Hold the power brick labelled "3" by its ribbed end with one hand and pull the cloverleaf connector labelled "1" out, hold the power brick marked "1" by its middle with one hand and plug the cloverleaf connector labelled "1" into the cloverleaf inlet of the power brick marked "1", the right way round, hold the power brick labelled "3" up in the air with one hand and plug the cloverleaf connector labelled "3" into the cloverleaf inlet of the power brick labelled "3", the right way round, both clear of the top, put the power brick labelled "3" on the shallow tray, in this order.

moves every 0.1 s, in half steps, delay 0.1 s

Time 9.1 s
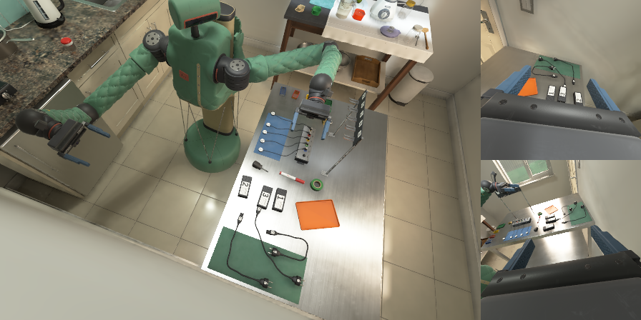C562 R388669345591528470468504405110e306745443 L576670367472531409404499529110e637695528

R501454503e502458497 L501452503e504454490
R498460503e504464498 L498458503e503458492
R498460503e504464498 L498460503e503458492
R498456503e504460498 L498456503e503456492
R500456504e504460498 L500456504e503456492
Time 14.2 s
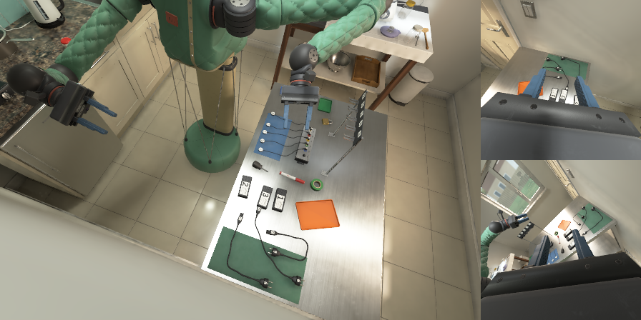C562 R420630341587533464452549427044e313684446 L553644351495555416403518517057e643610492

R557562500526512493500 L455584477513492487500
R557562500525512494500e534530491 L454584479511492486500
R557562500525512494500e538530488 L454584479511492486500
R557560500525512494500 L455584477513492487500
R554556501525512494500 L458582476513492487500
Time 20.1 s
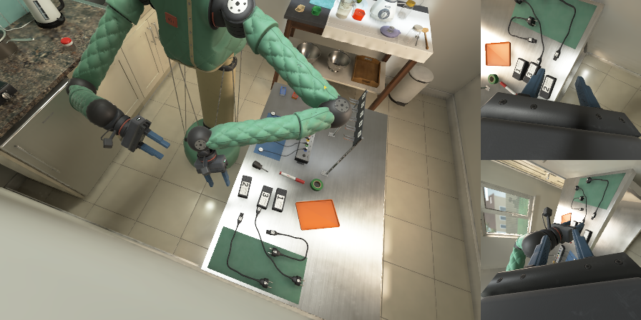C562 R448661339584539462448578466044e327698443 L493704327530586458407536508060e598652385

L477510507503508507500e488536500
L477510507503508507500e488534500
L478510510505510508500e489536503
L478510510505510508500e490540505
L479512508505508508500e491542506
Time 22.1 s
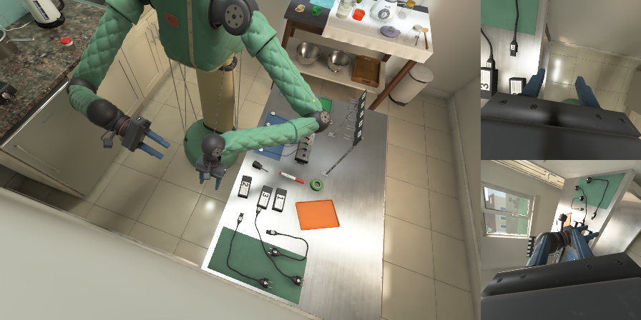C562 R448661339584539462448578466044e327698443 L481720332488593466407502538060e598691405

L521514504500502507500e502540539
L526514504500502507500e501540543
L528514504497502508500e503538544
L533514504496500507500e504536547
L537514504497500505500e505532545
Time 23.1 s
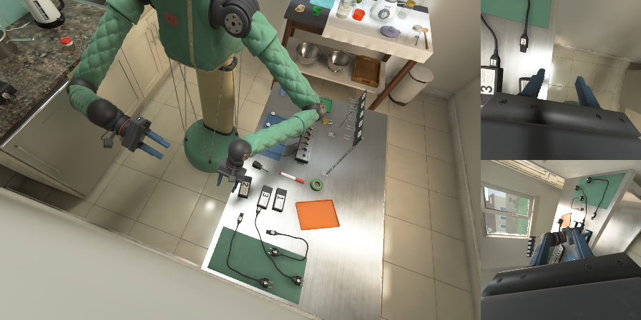C562 R448661339584539462448578466044e327698443 L499729333476590464408492539060e605706432

L550510507e506516544
L552510507497498501500e507514545
L554508508496496500500e508510543
L553508510496496500500e508508543
L553506510496496500500e508506540
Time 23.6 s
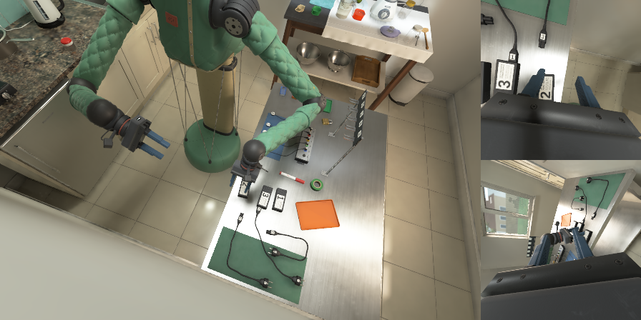C562 R448661339584539462448578466044e327698443 L514733334476589461408492537060e609709446

L553506510e508504536
L552506511497498498500e508502533
L550504510497498498500e508500533
L549502512497496498500e507498530
L547502511498496496500e508498529
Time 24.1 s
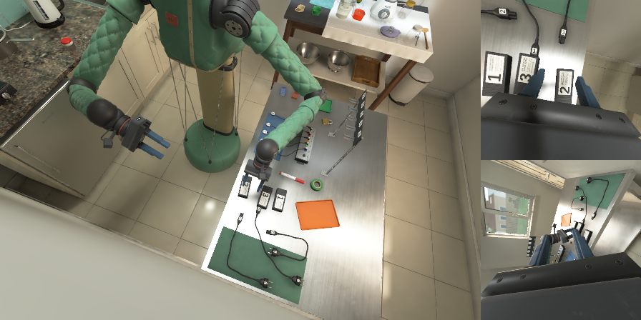C562 R448661339584539462448578466044e327698443 L528735336478588458407493536060e613710459

L546500513496498495500e507498526
L543498510
L540500511497498498500
L536498511497496498500
L533498511498498496500
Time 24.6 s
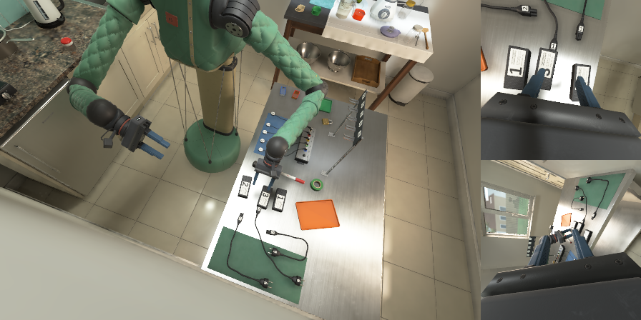C562 R448661339584539462448578466044e327698443 L540736338481587455406497534060e616709469

L530496509498498496500
L525496509
L524496508
L519498507499500497500
L513498506
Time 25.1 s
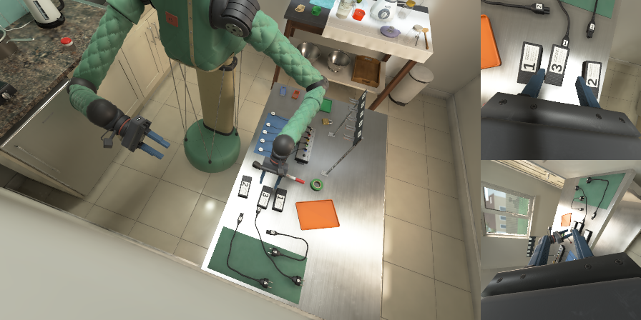C562 R448661339584539462448578466044e327698443 L547736340483587453405499533060e617708475

L508496505498498499500
L505496503
hold
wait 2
L500496504
L500502504
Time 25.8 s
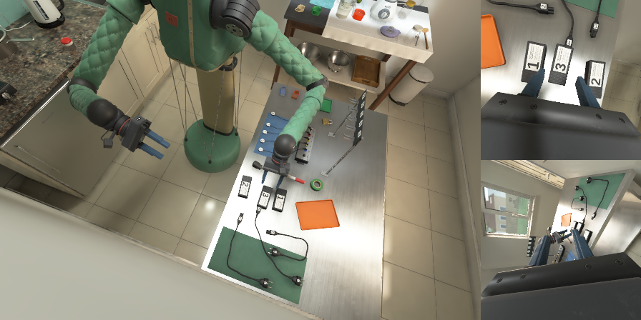C562 R448661339584539462448578466044e327698443 L549736340484587453405500532060e617708476

L499514502500502500500
L497532501
L497550501500504500500
L497560501
L500556500
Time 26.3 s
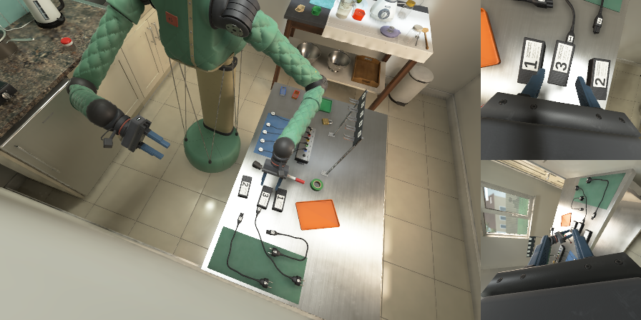C562 R448661339584539462448578466044e327698443 L549743340483587453406500533060e616709477

L499546502
L500536504
L500526504
L499514502
L499504502
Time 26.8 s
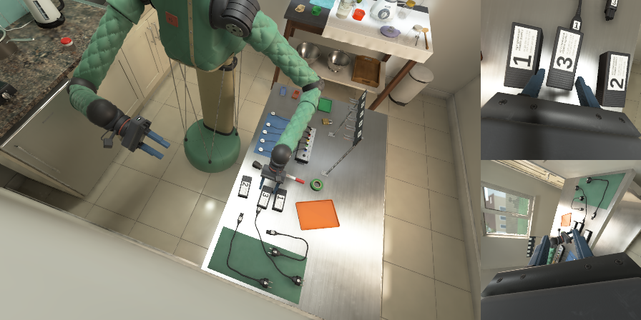C562 R448661339584539462448578466044e327698443 L549755340483587453406500534060e614713480

hold
L499496502500500500460
L499496502500500500460
L501496503500500500460
L501496503500500500460
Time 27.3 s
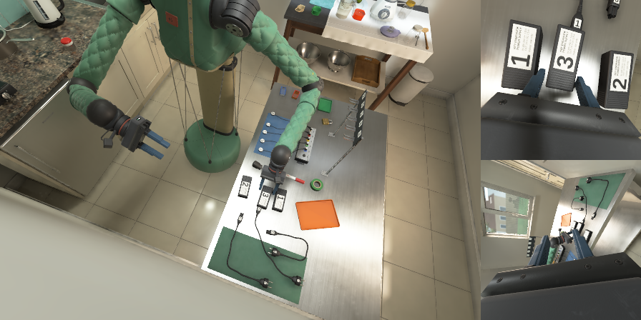C562 R448661339584539462448578466044e327698443 L549756340483587453406500534050e613713479

L499496502500500500490
L499496502500500500490
L499496502500500500490
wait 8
Re501494494
Re484472492
Re469450490 L498496503
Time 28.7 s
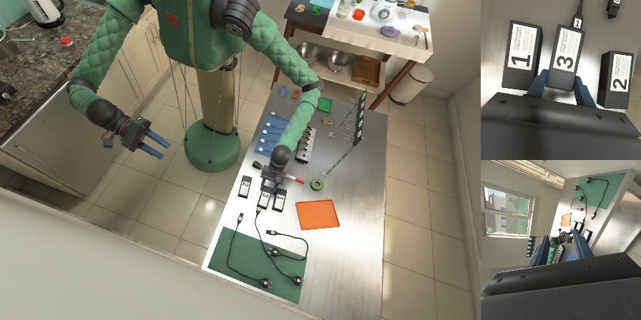C562 R448661339584539462448578466044e327697443 L549756340483587453406500534050e613713479

Re464442489
Re467442489
Re467438489 L499496502
Re471440489
Re474440489
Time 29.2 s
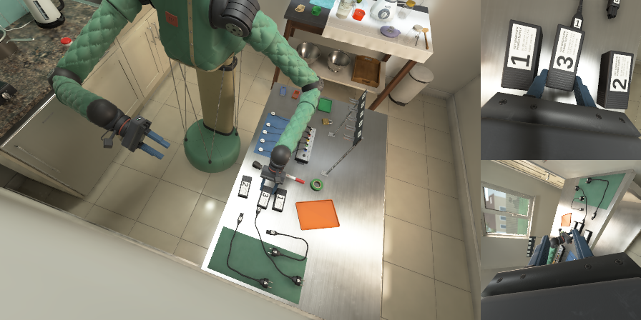C562 R448661339584539462448578466044e316682442 L549756340483587453406500534050e613713479

Re477438488
R506502501503500499500e490454486 L498488503
R523514500508502498500e512480481 L498472503
R543530499517506496500 L502452501497504498500
R566546496525508494500 L507432500494508491500
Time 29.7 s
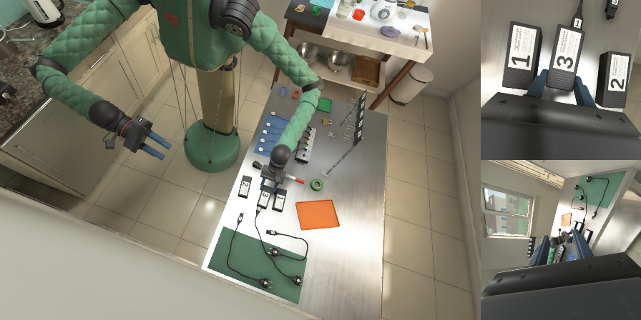C562 R450663338584540462448579468044e311669439 L549754340483587454406500534050e614712479

R580556493529510495500 L510432499491512485500
R585558492529510495500 L512448496488518481500
R585560492530512493500 L513464494488522478500
R587562493532512494500 L514470492486522477500
R584558494530512493500 L513474494486520477500
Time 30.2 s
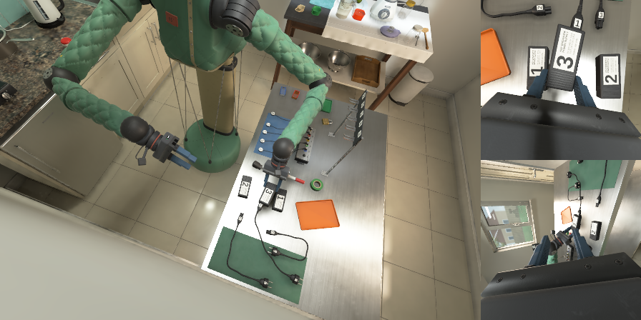C562 R471678335583544466452587495044e326675430 L552741338489585449412516546050e621703476

R584558494530512493500 L512474496486520477500
R584560494532512494500e587526467 L514474497486522477500
R586560495532512494500e590526469 L515474495486522477500
R584556494529510495500e591528475 L515476495488520478500
R584558494529510495500e595528477 L513476494488520478500
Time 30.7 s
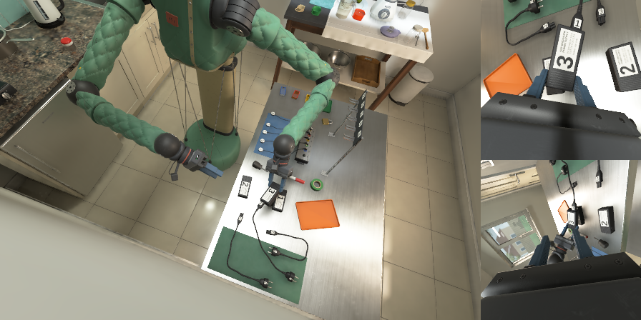C562 R494695332582548471458587526044e346682421 L556736336496580440429539558050e626694475

R582558493530512493500 L511474493486520477500
R584558494530512493500 L511474493486522477500
R581556492528510494500 L512474496488520478500e518464490
R579554490525510494500 L512474496488520478500
R571552488521508497500 L512476496487518480500
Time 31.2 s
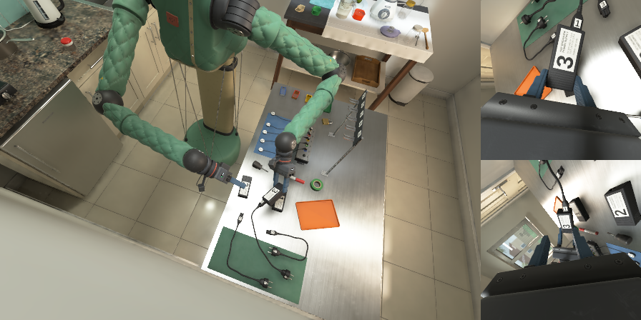C562 R517711329583550477467578553044e370690417 L560730333500574432451559564050e631685475

R563544485513506499500 L509480496489516484500
R553540486508504498500 L507482497490514486500
R539530487 L506484499493510489500
R525520490 L502488501495506492500
R514508497 L499492502
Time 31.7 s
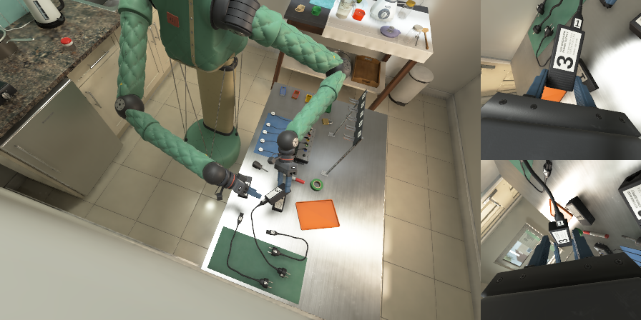C562 R534724324584551480472572564044e390694416 L562727331501567426470571564050e633680476

L498494503498502499500
hold
hold
hold
R501496503 L501496503
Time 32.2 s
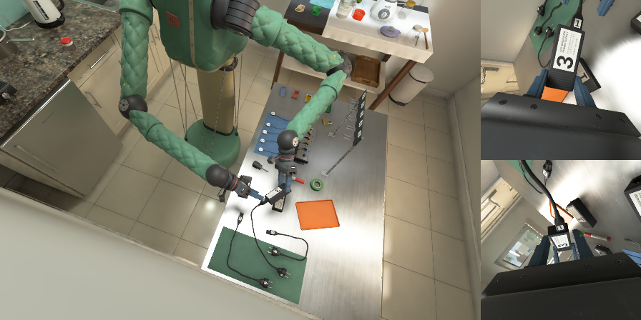C562 R536726323584551479472572563044e392695416 L562726331501567426472572564050e633680476

hold
hold
hold
R506508494502502501500
R515522483
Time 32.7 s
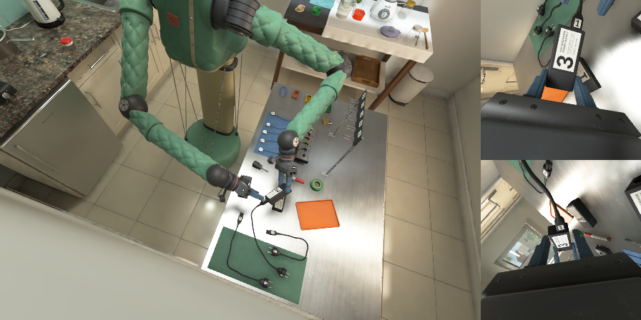C562 R536726323584551479472572563044e392695416 L563726331501567426472572564050e633680476

R520530479 L501496503
R517526480501500498500
R512514489
R502504497
hold
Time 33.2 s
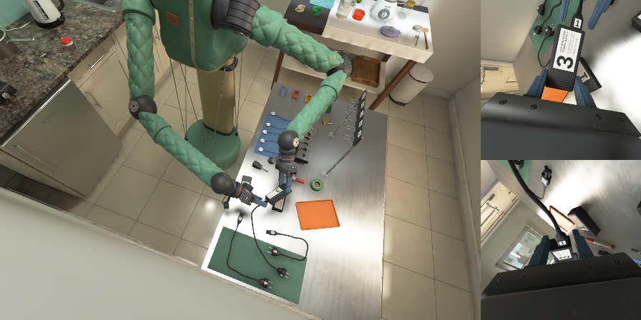C562 R540733318584551480472571565044e402696417 L563726331501567426472572564050e633680476

R496496502500502500500
L498494503
R501496503500500500460
R501496503500500500460
R500496504500500500460
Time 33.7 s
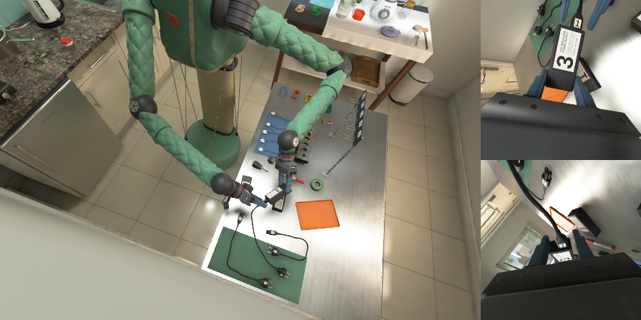C562 R540733317584551479473571565044e403696417 L563726331501567426472572564050e633680476

R498494503500500500468
hold
hold
hold
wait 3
R499494506
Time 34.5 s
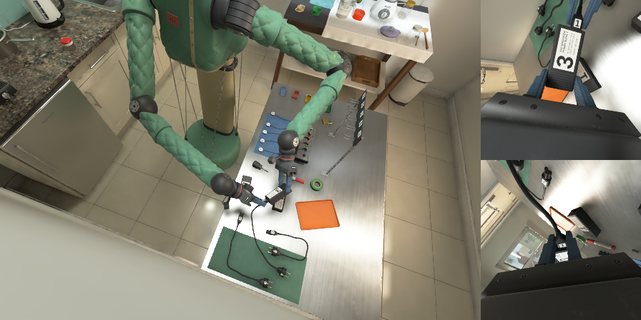C562 R540733317584551480473571565020e403696417 L563726331501567425472572564050e633680477

hold
hold
hold
R493496500
R488496497
R481498493
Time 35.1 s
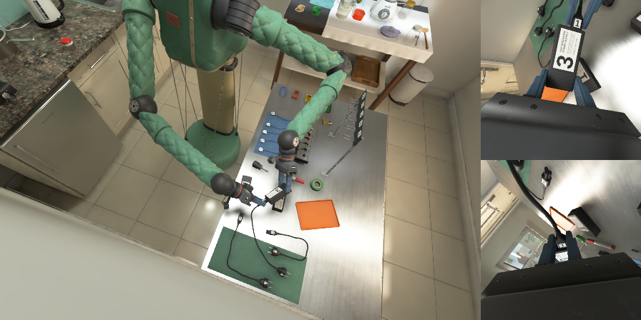C562 R540733317584551480473571565020e403696417 L562726331500567425472572564050e633680477

R476500490
R469502485
R462504481
R462504481
R478498491
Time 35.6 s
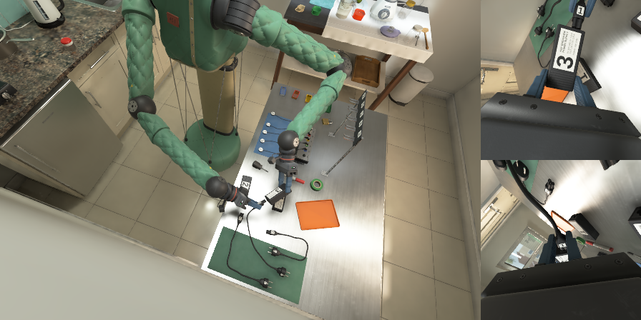C562 R534734314584551480473571565020e401696417 L563726331501567426472572564050e633680476

R487498494
R492498497
R496496502
hold
hold
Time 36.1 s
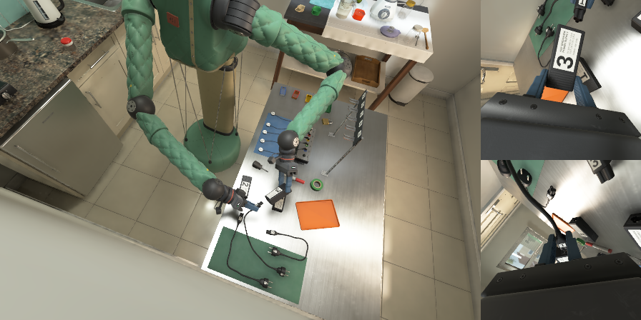C562 R532735312584551480473571565020e400696417 L563726331501567426472572564050e633680477

hold
Re516486493
Re507464481
Re502446471
Re504444472
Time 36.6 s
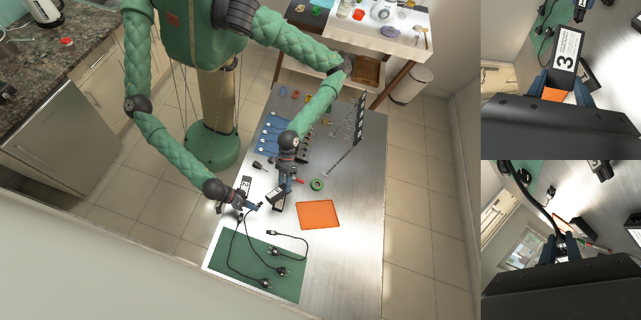C562 R532735313584551480473571565020e398693415 L563726331501567426472572564050e633680476

Re510446473
Re515448476
Re518450478
Re522452480
Re521456485
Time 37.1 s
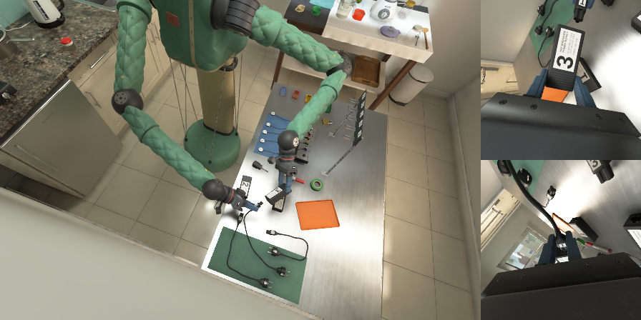C562 R532735312584551479473571565020e395677408 L563726331501567426472572564050e633680477

Re526460485
Re528464489
Re530468490
Re531470491
Re533472492
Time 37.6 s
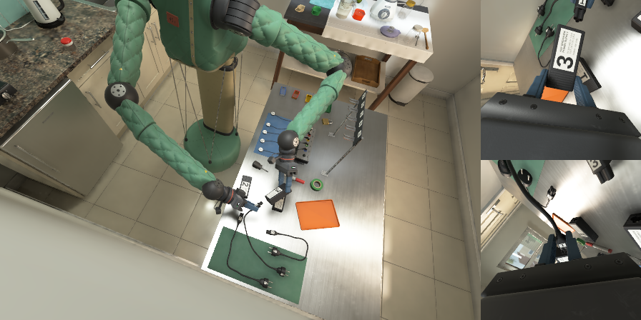C562 R532735312584551479473571565020e395664403 L563726331501567426472572564050e633680477

Re534474495
Re536476494
R498496503e535478496
Re534482498
R498494503497500498500e529494499 L497496505501498503500
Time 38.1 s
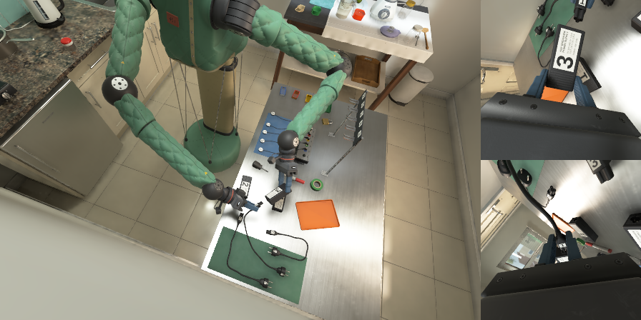C562 R532734312584551480473571565020e399654401 L563726331501567426472572564050e633680477

R496492502493500496500e515520502 L493502507502494508500
R494488499489500491500e495550511 L488508511506488513500
R492486497486500484500 L482514514509480520500
R492484497484500480500 L478514517508476524500
R490482496482500477500 L478518519510476525500e483534489
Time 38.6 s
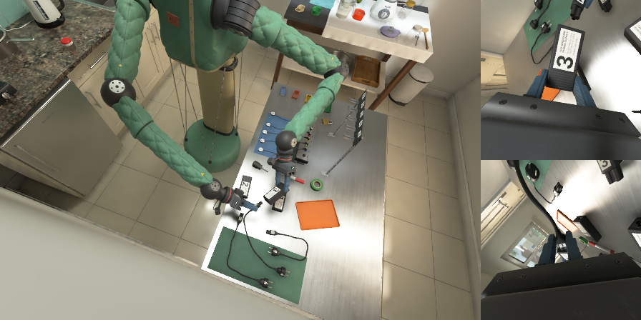C562 R531733312587542476479578559020e395658402 L560729333501571430457564564050e632684476

R492480497480500476500 L480520521512476526500e483532489
R490480496478502475500 L478520520512476526500
R492478497480502476500 L478520519512476526500
R489480498479500477500 L478518520512476526500
R489478498477500476500 L478518519512476526500
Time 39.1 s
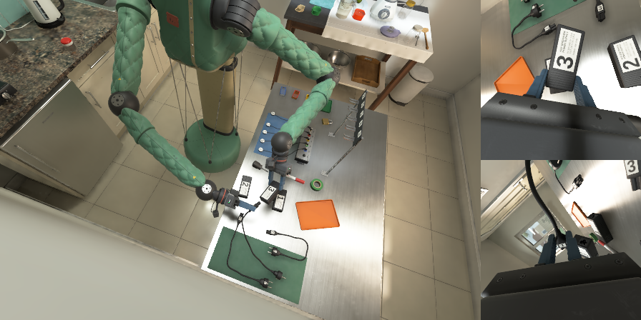C562 R529728310594518470496590543020e389682410 L555736338498579438430543557050e626694477

R489480498478500475500 L477518518512474526500
R489480498480500476500e546562536 L478518517510474525500
R489480498480500476500e551550532 L477518518510476525500
R488478497480502476500 L478522519510476525500
R490480501481502478500 L477526518510476525500
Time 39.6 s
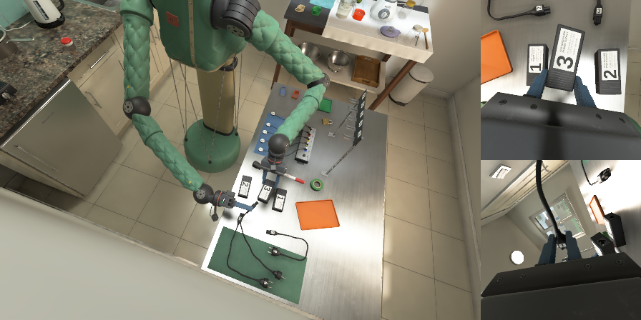C562 R526724308595492470516595525020e393701420 L549742342492584447411518542050e618706479

R492480502482500479500 L480532516510480522500
R491484499485500483500 L483538513507484519500
R493488500489500488500 L489540510504488512500
R496488502492500490500 L493540507
R496490502494500491500 L497530505501498503500
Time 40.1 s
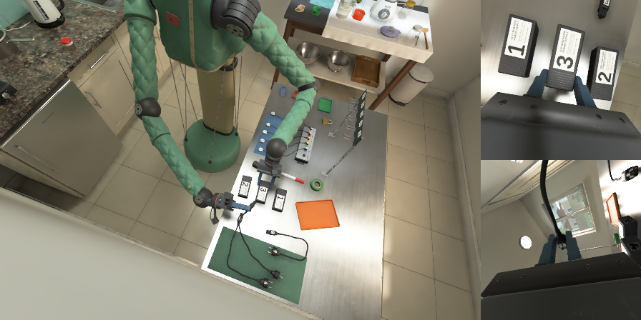C562 R524721308592474472530595512020e402709426 L545753345486586452404500528050e610717484

L499514502
Re518484490 L499502502
R498494503
hold
hold
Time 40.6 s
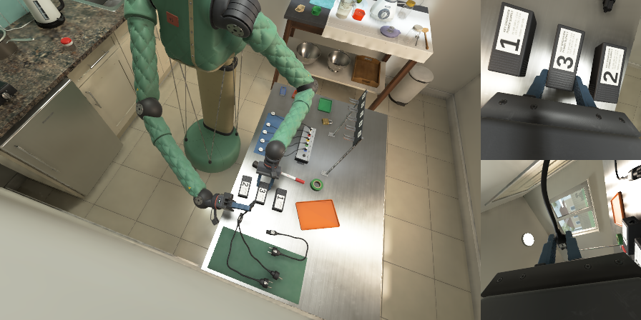C562 R524720308592471472533594510020e404708426 L545756345486587452404500528050e608719485

hold
hold
hold
L501498503500500500515
hold
hold
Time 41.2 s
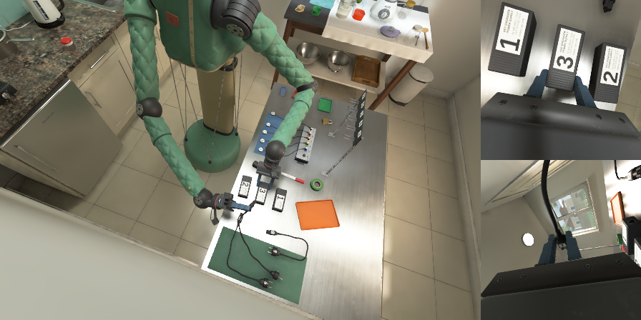C562 R524720308592471472533594510020e404708426 L545756345486587452404500528050e608719485

hold
L499494502
L498480503
L499462502
L510444492
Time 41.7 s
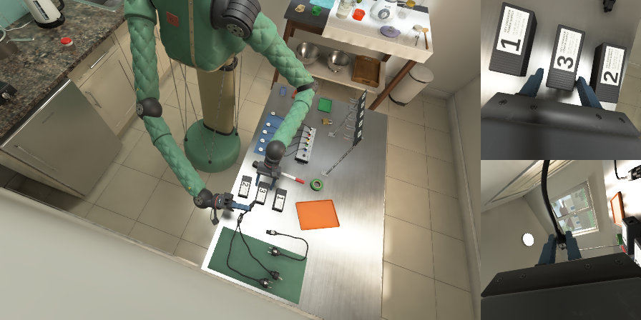C562 R524720308592471472533594510020e404708426 L545755345486587452404500528065e608719485

L524436477500500500506
L541456457500502500500
L555488442
L559504440
L552504447498502499500
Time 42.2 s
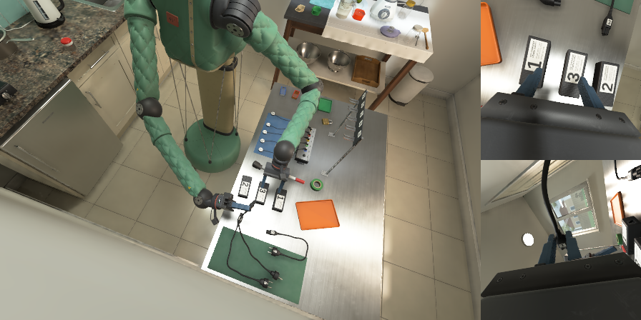C562 R524720308592471472533594510020e404708426 L553745336485587452404500528071e613713477

L539500461
L528498475
L517498487
L508498495500500500500
hold
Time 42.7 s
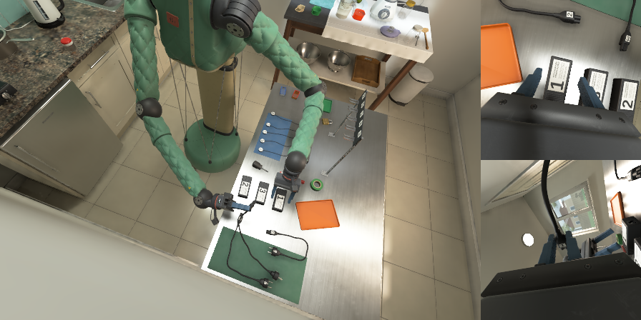C562 R524720308592471472533594510020e403709426 L563747326485587452404500529071e614711471

L500496500
L499496502
hold
hold
hold
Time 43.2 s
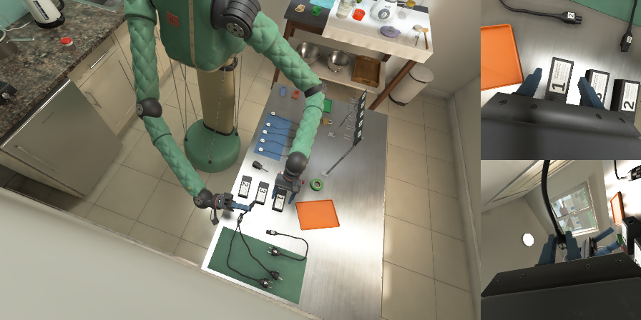C562 R524720308592471472533594510020e403709426 L563747325485587452404500529071e614711470

L498496503
hold
L498496503
hold
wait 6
L498506503
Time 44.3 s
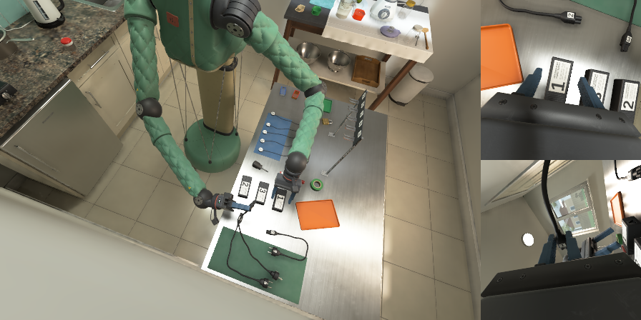C562 R524720308592471472533594510020e403709426 L563747326485587452404500529071e614711471

L498520503
L499530502
L499534502
L498530503
L500526504
